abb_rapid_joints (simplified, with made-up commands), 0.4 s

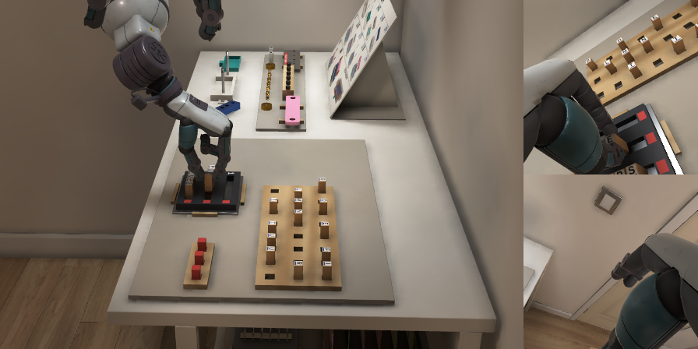R joints 99 50 -64 114 -114 94 -123, 669 -182 522, 0 0 -100, 100 0 0, 119, tips 21 -14 152, 30 130 154, 6 130 155. L joints 98 60 -124 119 26 -61 101, 590 295 76, 0 2 -100, -97 -24 0, 1, tips 21 -42 153, 24 -73 155, 9 -55 79. Torso joints 552. Camera 984 -1036 768, -19 87 -45, 98 21 -1
T_ROB_R: MoveAbsJ [98.9,50.0,-64.4,113.7,-114.2,94.1,-122.7], v10, fine, tool0;
T_ROB_R: g_MoveTo 119.0;
T_ROB_R: Set_thumb [21.3,-13.6,151.9];
T_ROB_R: Set_index [30.0,129.6,153.6];
T_ROB_R: Set_middle [5.7,130.3,154.5];
T_ROB_L: MoveAbsJ [97.9,59.8,-123.7,118.8,26.0,-60.6,101.2], v10, fine, tool0;
T_ROB_L: g_MoveTo 1.3;
T_ROB_L: Set_thumb [21.4,-42.5,153.0];
T_ROB_L: Set_index [23.9,-73.1,154.9];
T_ROB_L: Set_middle [8.5,-55.3,78.6];
Set_torso [552.0];

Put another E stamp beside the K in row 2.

T_ROB_R: Set_index [30.0,129.5,153.6];
T_ROB_R: Set_middle [5.7,130.2,154.5];
T_ROB_L: MoveAbsJ [96.9,59.5,-123.6,118.1,25.2,-60.1,101.6], v30, fine, tool0;
T_ROB_L: g_MoveTo 0.0;
T_ROB_L: Set_thumb [22.4,-49.9,150.8];
T_ROB_L: Set_index [25.1,-65.8,152.4];
T_ROB_L: Set_middle [8.5,-54.8,79.1];
